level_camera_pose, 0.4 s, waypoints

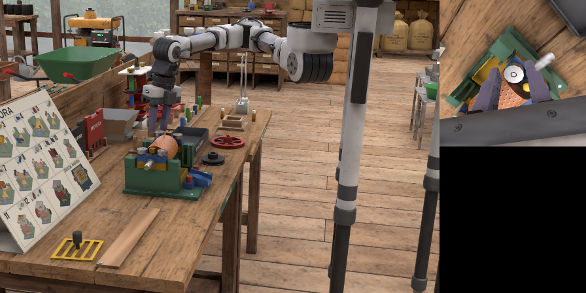R -169 456 1617, -12 99 -3, 69 11 71, 33. Base. Camera 1399, 1 30 95, 100 -2 0
R458614654488599497569511571033 B500500500

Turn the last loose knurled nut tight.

R458615656451583473516540590033
